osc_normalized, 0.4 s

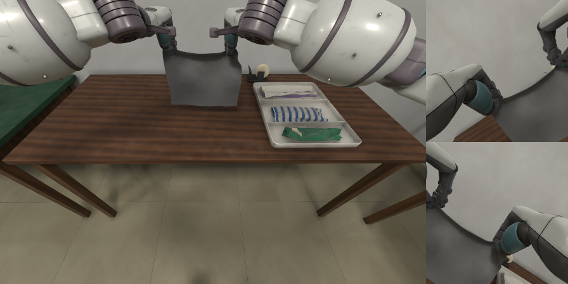R 853 -55 1110, 51 7 -86, 85 9 52, 0, tips 21 49 154, 25 65 155, 6 61 155. L 853 147 1112, 51 -5 -86, -85 9 -51, 0, tips 20 -47 153, 30 -63 155, 6 -60 154. Base. Head 0 49. Camera 234 0 1321, 66 0 -75, 0 -100 0

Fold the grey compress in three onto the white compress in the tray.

[0.000, 0.000, 0.000, 0.000, 0.000, 0.000, 1.00, 0.000, 0.000, 0.000, 0.000, 0.000, 0.000, 0.000, 0.000, 0.000, 0.000, 0.000, 0.000, 0.000, 0.000, 0.000, 1.00, 0.000, 0.000, 0.000, 0.000, 0.000, 0.000, 0.000, 0.000, 0.000, -0.001, -0.305, 0.000, 0.000, 0.000]
